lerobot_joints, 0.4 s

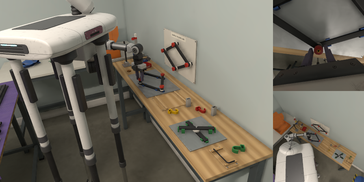R joints -39 94 90 137 88 87 -72, 530 -164 51, 0 -1 -100, -42 -91 1, 37. Torso joints 568. Base. Camera -803 -767 723, 80 38 -47, 39 -92 -9
{"j1.pos": -39.1, "j2.pos": 93.7, "j3.pos": 90.3, "j4.pos": 136.5, "j5.pos": 87.8, "j6.pos": 86.8, "j7.pos": -72.3, "grip.pos": 34, "t1.pos": 568.3, "forward.pos": 0.0, "left.pos": 0.0, "turn_left.pos": 0.0}

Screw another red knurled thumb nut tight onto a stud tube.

{"j1.pos": -39.3, "j2.pos": 94.4, "j3.pos": 90.5, "j4.pos": 136.7, "j5.pos": 87.6, "j6.pos": 85.9, "j7.pos": -124.8, "grip.pos": 34, "t1.pos": 567.6, "forward.pos": -0.2, "left.pos": -0.1, "turn_left.pos": 0.0}
